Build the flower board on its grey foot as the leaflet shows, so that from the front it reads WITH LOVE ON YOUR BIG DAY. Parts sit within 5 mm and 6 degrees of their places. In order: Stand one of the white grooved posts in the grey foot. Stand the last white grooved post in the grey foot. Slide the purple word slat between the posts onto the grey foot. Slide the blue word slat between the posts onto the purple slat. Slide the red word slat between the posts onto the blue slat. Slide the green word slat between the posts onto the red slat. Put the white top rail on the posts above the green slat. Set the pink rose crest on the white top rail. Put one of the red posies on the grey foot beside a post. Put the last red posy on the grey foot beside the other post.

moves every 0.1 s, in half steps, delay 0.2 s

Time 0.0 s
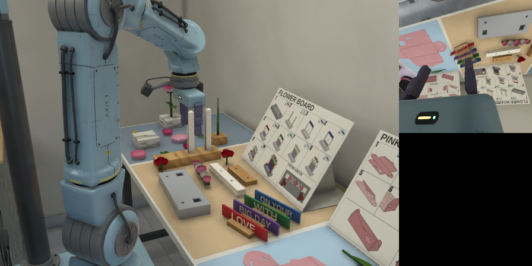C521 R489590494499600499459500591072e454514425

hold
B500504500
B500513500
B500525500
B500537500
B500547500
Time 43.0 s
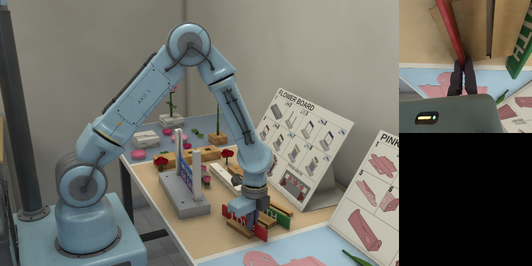C521 R533662490500600499578501562005e492541496

R500464500
R496440507
R492422517500502500500
R485416535500506500500
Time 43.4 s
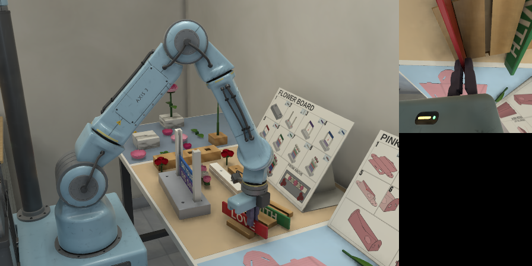C521 R533657490500600500578501562005e486536496

R476420554500510500500
R469422567500512500500
R462428568500512500500
R456432569501512501500
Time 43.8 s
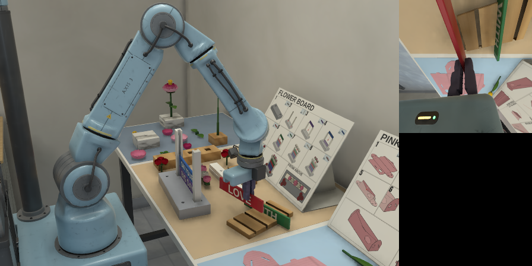C521 R528639499500600499581500558005e470527500

R451432569501514501500
R448434566500514500500
R444438565500514500500
R436442561501514501500
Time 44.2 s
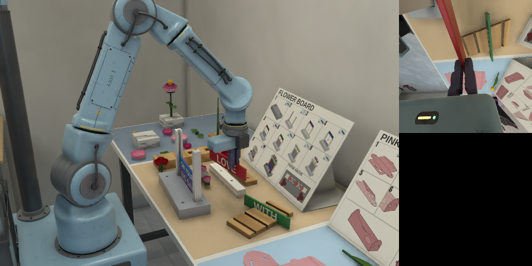C521 R519623514500600500587500549005e454521499

R431446558501514501500
R425454556500514500500
R423462552500514500500
R434484540501512501500
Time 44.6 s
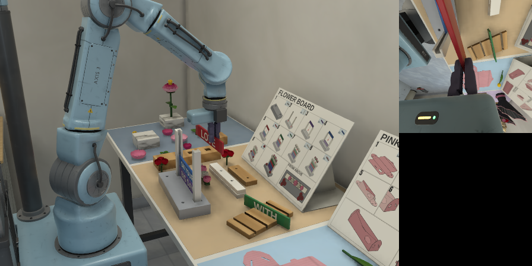C521 R504611527500600500592500540005e442517493

R452508526501508501500
R475520512
R492518503
R500512500500500500500
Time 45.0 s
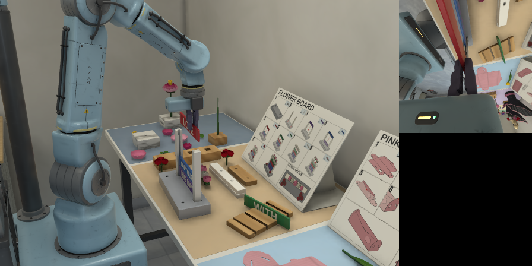C521 R491609535500600500594500533005e438516490

hold
hold
R500508500
R500516500
